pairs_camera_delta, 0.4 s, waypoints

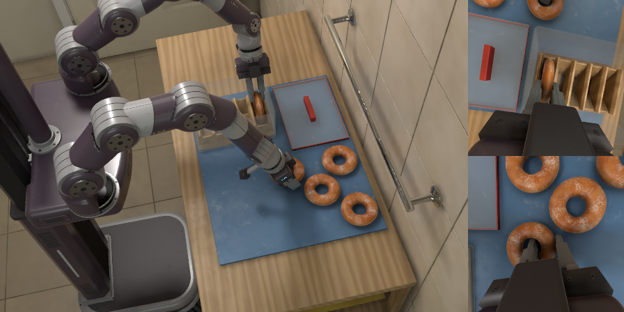R 162 63 1598, 45 37 81, 37 75 -55, 39. L 68 -179 1681, 15 85 51, -98 20 -4, 21. Base. Camera 1392, -8 -56 -83

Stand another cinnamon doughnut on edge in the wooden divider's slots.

R: position x=+1 y=+0 z=+0 rotation rx=+0.2 ry=-0.4 rz=+0.3 grip=-2 | L: position x=+0 y=+0 z=+0 rotation rx=-0.3 ry=-0.2 rz=-0.2 grip=+18 | base forward=+1 left=+1 turn_left=-0.1
